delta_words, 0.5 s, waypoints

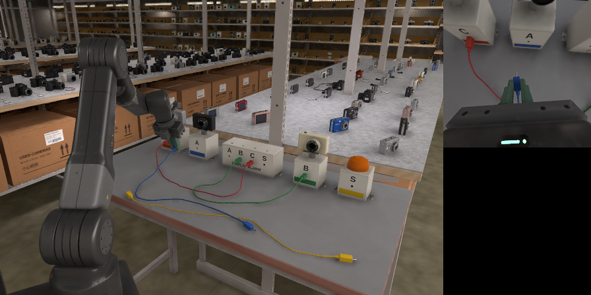R -184 483 1284, 17 91 38, 92 0 -40, 13. Base. Camera 570, 0 35 94, 100 0 0

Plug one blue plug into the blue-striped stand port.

R right 49 down 28 away 39 cw 10 close 13 B500500500
